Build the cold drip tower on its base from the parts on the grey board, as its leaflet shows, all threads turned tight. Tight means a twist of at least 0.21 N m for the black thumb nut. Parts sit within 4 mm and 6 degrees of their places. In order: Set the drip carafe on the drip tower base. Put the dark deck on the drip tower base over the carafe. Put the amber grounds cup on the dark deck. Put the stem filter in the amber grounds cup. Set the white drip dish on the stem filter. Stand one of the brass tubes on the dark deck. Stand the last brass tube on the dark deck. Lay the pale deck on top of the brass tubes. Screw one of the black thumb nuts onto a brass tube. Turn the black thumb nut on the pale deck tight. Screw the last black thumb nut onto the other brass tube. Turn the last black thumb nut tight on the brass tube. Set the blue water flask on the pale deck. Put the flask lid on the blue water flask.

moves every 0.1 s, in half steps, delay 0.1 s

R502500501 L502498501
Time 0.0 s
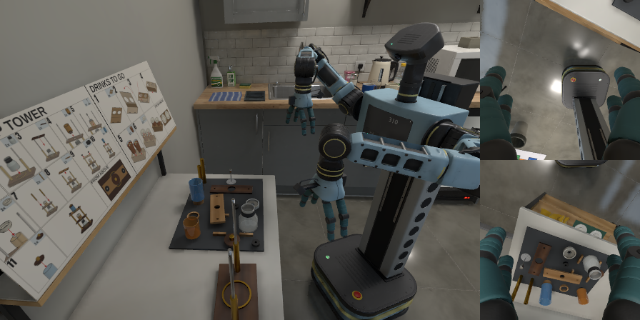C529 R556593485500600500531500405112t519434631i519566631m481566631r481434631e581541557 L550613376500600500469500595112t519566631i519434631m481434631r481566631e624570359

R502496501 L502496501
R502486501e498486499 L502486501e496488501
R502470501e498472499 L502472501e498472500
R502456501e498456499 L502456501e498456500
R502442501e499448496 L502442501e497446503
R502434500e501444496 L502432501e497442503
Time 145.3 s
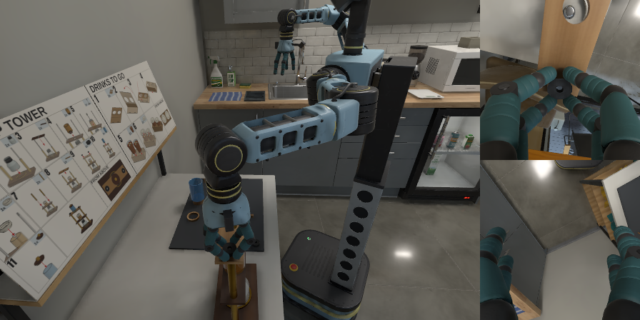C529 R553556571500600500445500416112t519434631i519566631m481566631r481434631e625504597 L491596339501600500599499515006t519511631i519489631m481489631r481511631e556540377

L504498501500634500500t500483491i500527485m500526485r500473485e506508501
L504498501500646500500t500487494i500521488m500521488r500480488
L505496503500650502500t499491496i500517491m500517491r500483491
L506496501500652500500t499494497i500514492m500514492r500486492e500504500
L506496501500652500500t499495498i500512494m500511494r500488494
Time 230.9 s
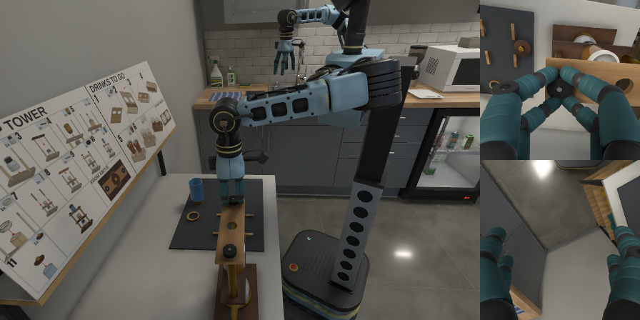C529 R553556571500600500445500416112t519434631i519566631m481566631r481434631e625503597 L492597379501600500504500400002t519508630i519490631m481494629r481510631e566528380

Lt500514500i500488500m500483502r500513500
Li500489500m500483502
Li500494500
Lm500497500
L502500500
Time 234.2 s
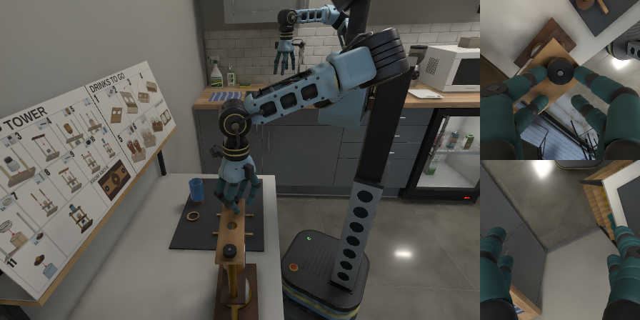C529 R553556571500600500445500416112t519434631i519566631m481566631r481434631e625503597 L495597375500600501572500569025t519521632i519480632m481479631r481520631e567517384

L505500505500482500500i500501499m500505500r500495500
Lm500505500r500495500
Lm500505500r500495500
Lm500505500r500495500
Li500501500m500505500r500495500
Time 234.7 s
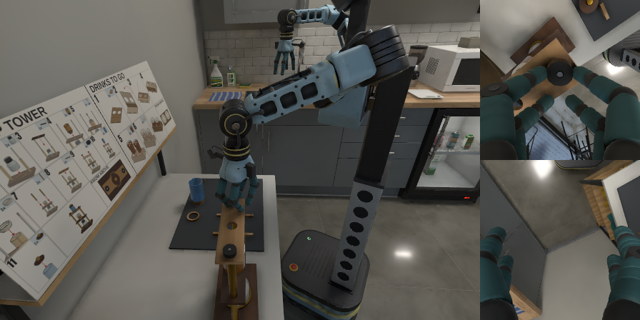C529 R553556571500600500445500416112t519434631i519566631m481566631r481434631e625503597 L495597376500600501565500576025t519520632i519479631m481486631r481514631e567516384

Lm500505500r500495500
Lm500505500r500495500
Lm500505500r500495500
Lt500493498i500510497m500507497r500493497
Lt500481492i500528487m500524485r500476485
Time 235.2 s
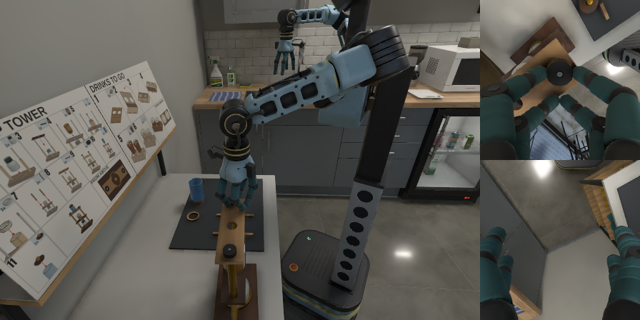C529 R553556571500600500445500416112t519434631i519566631m481566631r481434631e625503597 L495597376500600501565499576025t519520632i519479632m481493632r481507631e567516384

L502498500500506500500t500471485i500542474m500537470r500464470
L501498498500518500500t500468482i500545468m500539465r500461465
L499498496500530500500i500545468
L499496496500536500500
L497496497500538500500
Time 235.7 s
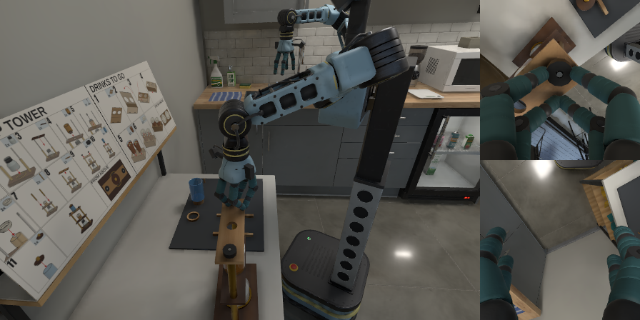C529 R553556571500600500445500416112t519434631i519566631m481566631r481434631e625503597 L495597375500600501573499568020t520517630i519482631m481495630r481504630e567517384

L497496497500540500500
L497498497500540500500
L497498497500542502500
L498498499500542502500
L496496499500542500500
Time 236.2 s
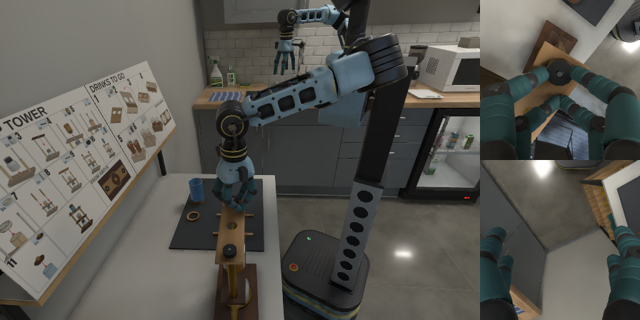C529 R553556571500600500445500416112t519434631i519566631m481566631r481434631e625503597 L494597374500600501589500545020t520517630i519482631m481495630r481504630e567519383

L498496499500534500500
L498496500500522500500
hold
hold
hold
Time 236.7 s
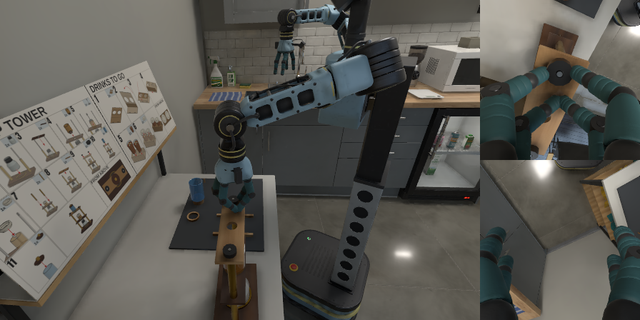C529 R553556570500600500445500416112t519434631i519566631m481566631r481434631e625503597 L493597374500600501596500528020t520517630i519482631m481495630r481504630e566521382

Lt498475487i501538476m500533474r500467474
Lt499490496i500516494m500514492r500486492
Lt500501500i500499500m500499500r500501500
Lt500503500i500497500m500497500r500503500
Lt500504500i500495500m500496500r500505500
Lt499515500i500484499m500478500r500523500
Lt499524500i500478500m500470501r500530501
Lt499517500i500485500
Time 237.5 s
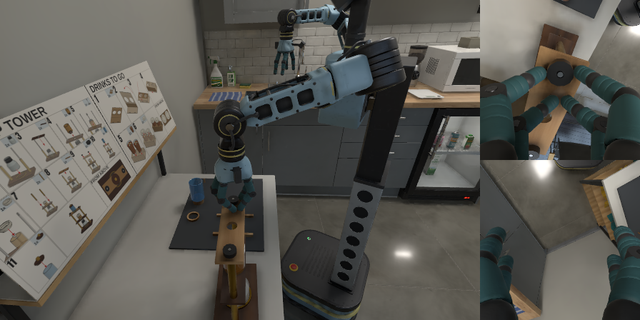C529 R553556571500600500445500416112t519434631i519566631m481566631r481434631e625503597 L493597374500600501596500527032t520524631i519476631m481489631r481511630e566521382

Lt499506500i500493500r500516500
hold
hold
Lm500498500r500502500
hold
hold
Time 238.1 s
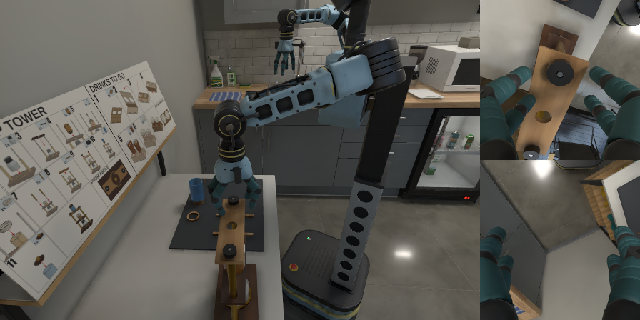C529 R553556571500600500445500416112t519434631i519566631m481566631r481434631e625503597 L493597374500600501596500527061t519539631i519461631m481462631r481538631e566521382

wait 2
L502496501
L500480508
L496460519
L485456549
L472466579
L459492603
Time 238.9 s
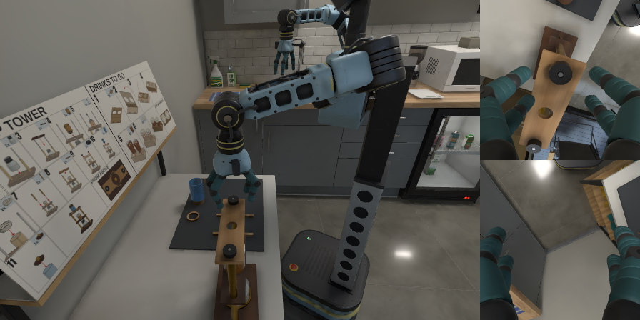C529 R553556570500600500445500416112t519434631i519566631m481566631r481434631e625503597 L492592377500600501596500528061t519539631i519461631m481462631r481538631e566520383

L453516610
L451536611
L454550608
L456556605
L455558604
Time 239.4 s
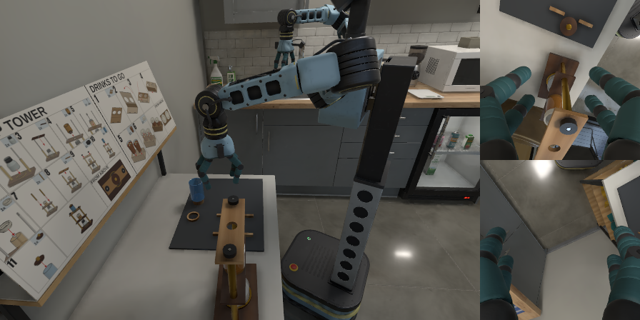C529 R553556571500600500445500416112t519434631i519566631m481566631r481434631e625503597 L482596399501600500596499528061t519539631i519461631m481462631r481538631e553521383

L455560604
L453562604
L453562604
L453562604
L453560604
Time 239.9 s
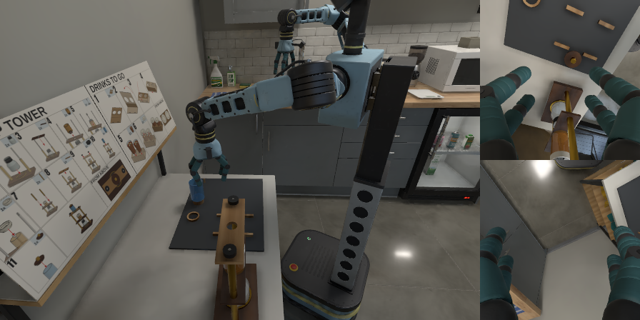C529 R553556571500600500445500416112t519434631i519566631m481566631r481434631e625503597 L471609421501600500596499527061t519539631i519461631m481462631r481538631e534531385

L455560604
L453560604
L453562604
L453562604
L453560604499500502500
